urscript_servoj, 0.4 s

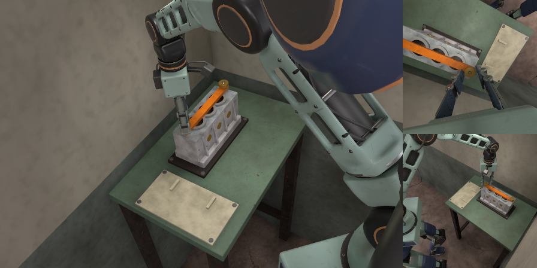R joints -40 41 -19 84 14 58 115, 535 254 973, 0 -1 -100, -99 14 0, 38. Torso joints 386. Base. Camera -188 311 1643, 70 -9 -71, -23 -97 -10
servoj([-0.6910, 0.7152, -0.3345, 1.4618, 0.2451, 1.0130, 2.0133])
rq_move(185)
set_torso([0.386])
set_base([0.000, 0.000, 0.0000])

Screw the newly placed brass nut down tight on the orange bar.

servoj([-0.5542, 0.6885, -0.1273, 1.4715, 0.0881, 0.9872, 1.2189])
set_base([0.000, 0.000, -0.0001])
